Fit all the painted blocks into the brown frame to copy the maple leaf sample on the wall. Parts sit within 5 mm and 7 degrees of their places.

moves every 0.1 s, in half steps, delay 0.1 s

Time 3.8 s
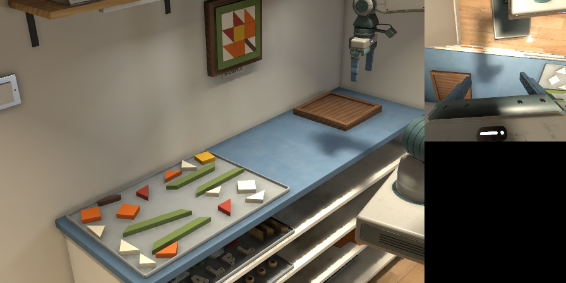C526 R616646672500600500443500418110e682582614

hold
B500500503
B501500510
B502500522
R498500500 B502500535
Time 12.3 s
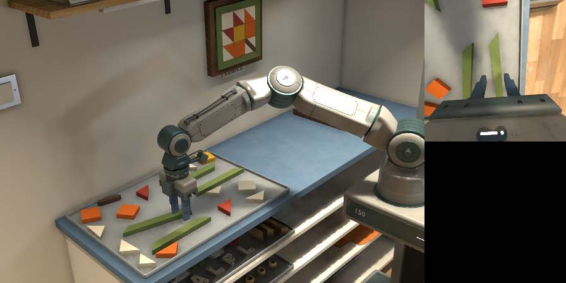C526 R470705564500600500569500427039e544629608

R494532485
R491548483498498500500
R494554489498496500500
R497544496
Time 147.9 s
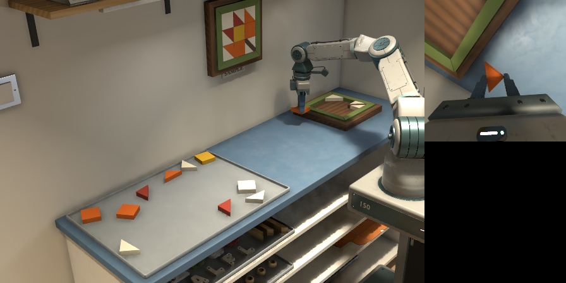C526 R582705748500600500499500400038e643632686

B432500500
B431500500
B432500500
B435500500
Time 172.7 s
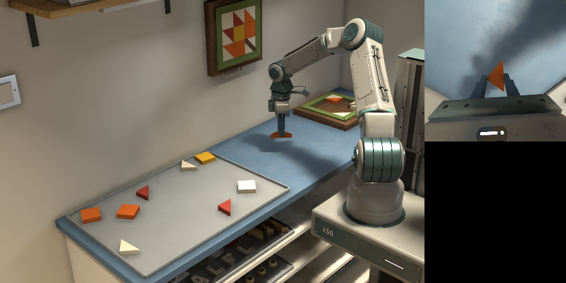C526 R557704696501600500499500400038e608604638

B447500500
B440500500
B434500500
B430500500
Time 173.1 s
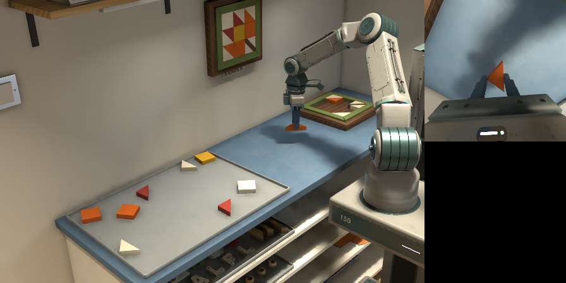C526 R575704713500600500499500400038e625604654

B428500500
B427500500
B428500500
B430500500
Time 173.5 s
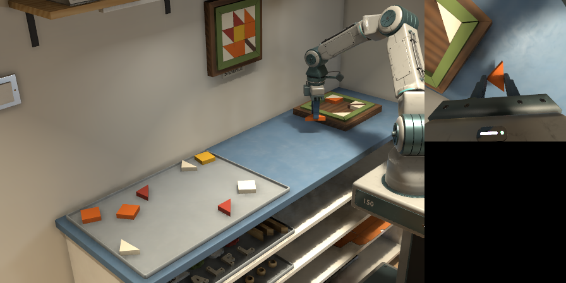C526 R594704731500600500499500400038e646604674

B434500500
B439500501
B447500501
B455500500
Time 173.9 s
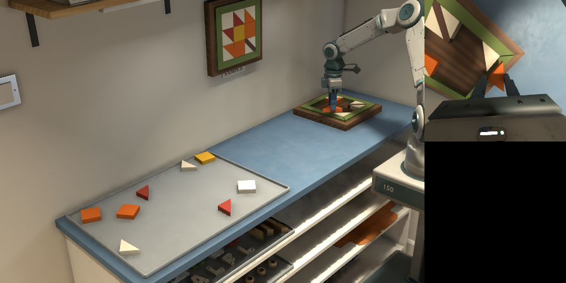C526 R612704749500600500499500400038e664604692

B464500500
B474500500
B485500500
R498500498502500500500
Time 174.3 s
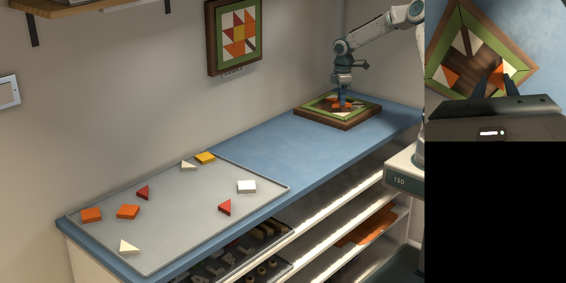C526 R621704757500600500499500400038e673604700

hold
hold
hold
hold
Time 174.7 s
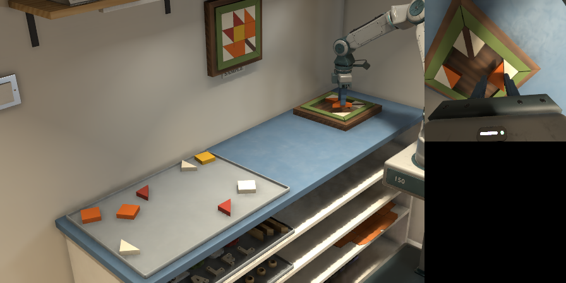C526 R620704757500600500499500400038e673604700

hold
R498512498
R495522497500500502500e508514511
R495524495e512518512
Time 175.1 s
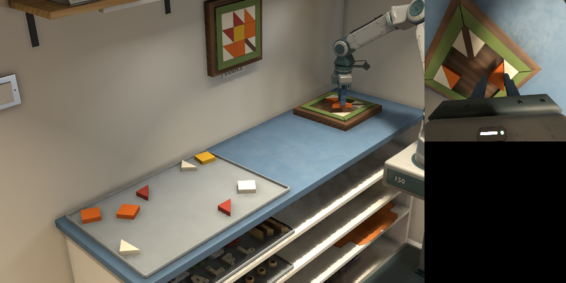C526 R620707756500600500499500400038e673605701

R497514496e514514510
hold
R500502500
hold
